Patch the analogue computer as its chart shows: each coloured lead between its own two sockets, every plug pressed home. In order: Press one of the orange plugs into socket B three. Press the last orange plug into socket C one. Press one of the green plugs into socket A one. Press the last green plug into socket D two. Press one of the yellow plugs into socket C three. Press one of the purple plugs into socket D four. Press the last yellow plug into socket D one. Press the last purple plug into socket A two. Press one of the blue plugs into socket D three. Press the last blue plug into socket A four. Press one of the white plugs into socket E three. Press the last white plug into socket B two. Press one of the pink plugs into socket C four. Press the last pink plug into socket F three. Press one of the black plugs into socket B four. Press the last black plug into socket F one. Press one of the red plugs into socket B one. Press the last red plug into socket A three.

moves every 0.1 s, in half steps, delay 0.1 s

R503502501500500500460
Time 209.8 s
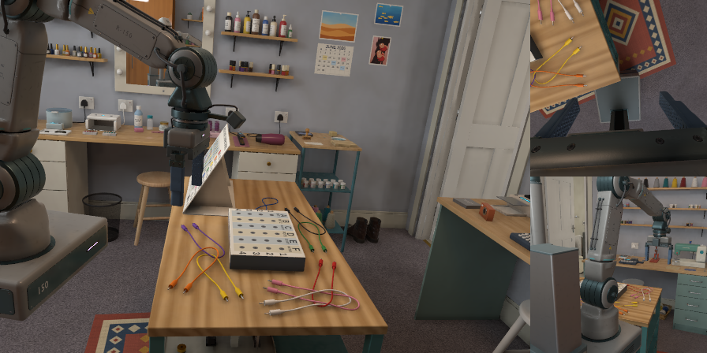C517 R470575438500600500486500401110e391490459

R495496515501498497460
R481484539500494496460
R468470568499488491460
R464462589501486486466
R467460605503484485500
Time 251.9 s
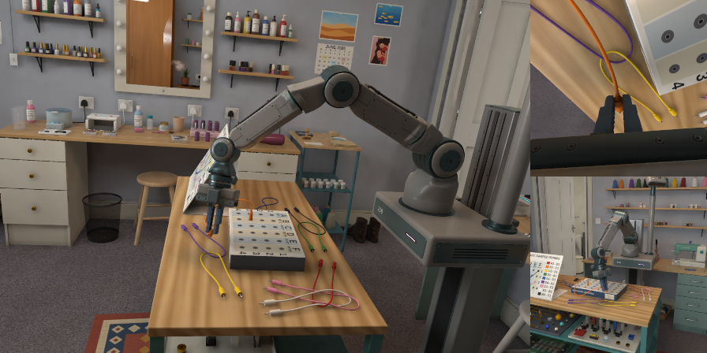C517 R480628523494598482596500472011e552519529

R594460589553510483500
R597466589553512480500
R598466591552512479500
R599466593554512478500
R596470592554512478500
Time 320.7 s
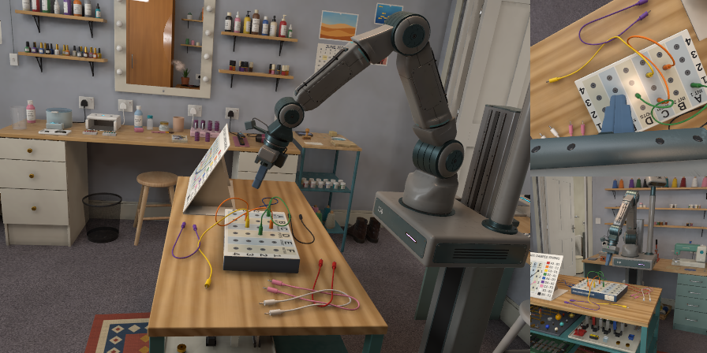C517 R498601533475597505516499599000e577491533

R420544517501442469500
R422544518503442470500
R426542520508442470500
R432542522511442471500
R440542524514442473500
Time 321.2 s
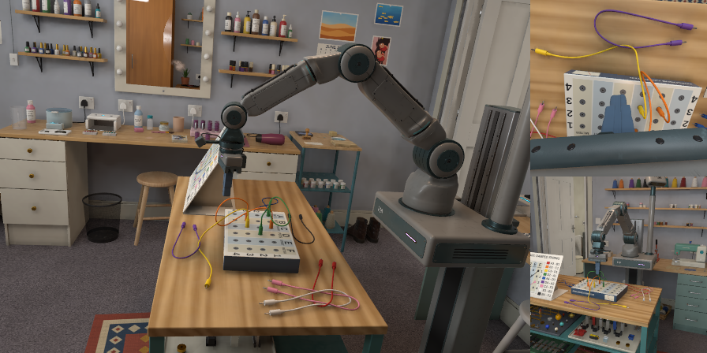C517 R479611538504600502462499593000e551518541

R446542527518442475500
R453540527519444477500
R458540527523444480500
R461540528527442482500
R465538527528442484500
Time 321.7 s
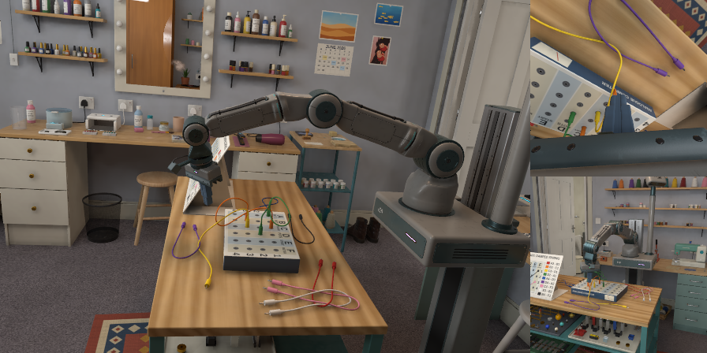C517 R467622546519595526420500560000e539550537

R469538530530442487500
R469536530530442492500
R467536531531442493538
R464536530532442495500
R459534529532442500500
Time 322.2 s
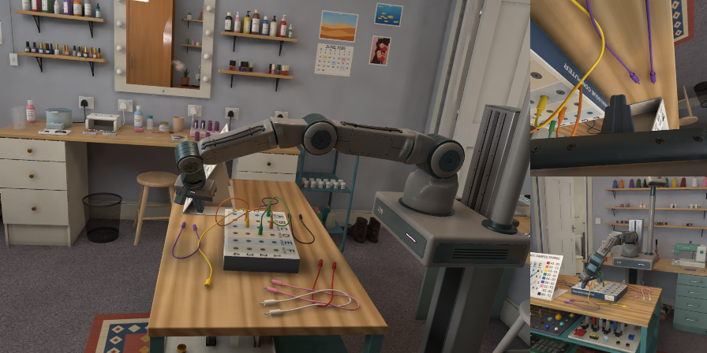C517 R461631554506582558400500510025e539558530

R453530527530444503500
R452526521526450505500
R453520518520460507500
R460512512513472506500
R478506506506486503500
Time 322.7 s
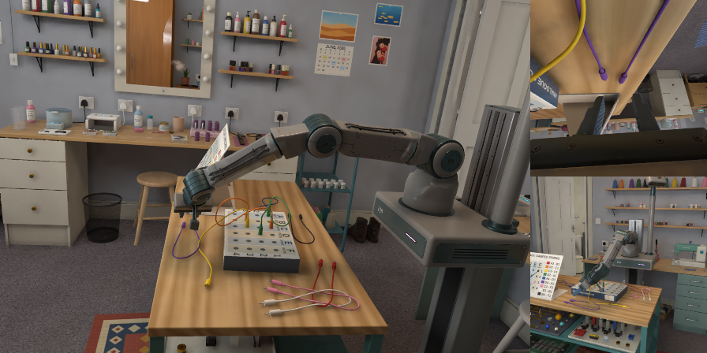C517 R450637561475566571406500466038e540557524

hold
R494504497
hold
hold
hold
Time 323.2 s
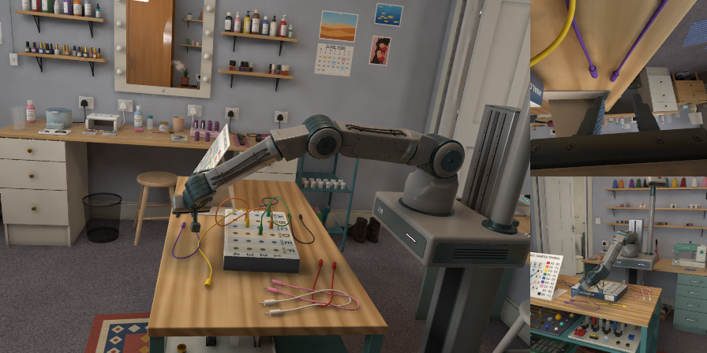C517 R449638561472564571407500463038e540558524

R491518519504504502490
R485534537509508504500
R481546546509508504500
R481544543509508504500
R487542529506506503500
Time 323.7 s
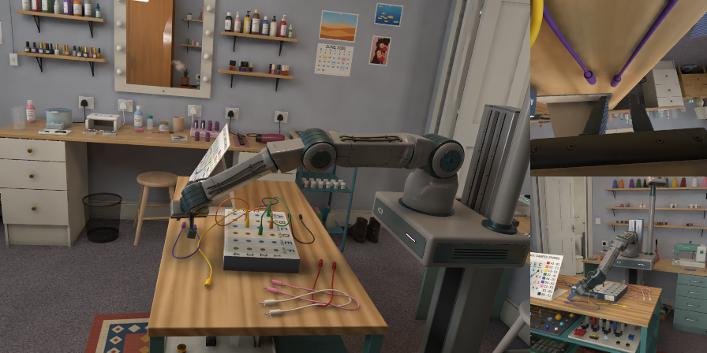C517 R447644569474560576405500468028e539568527

R489542513504502502500
R490532503503500501500
R491522501
R490514499
hold
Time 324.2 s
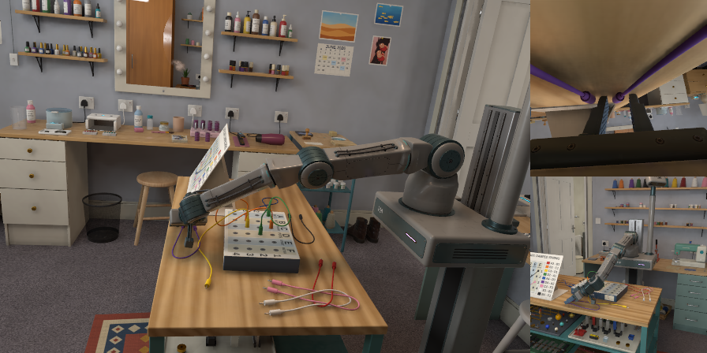C517 R447651572475557578405500469028e539582531

hold
R490506499500500500472
hold
hold
hold
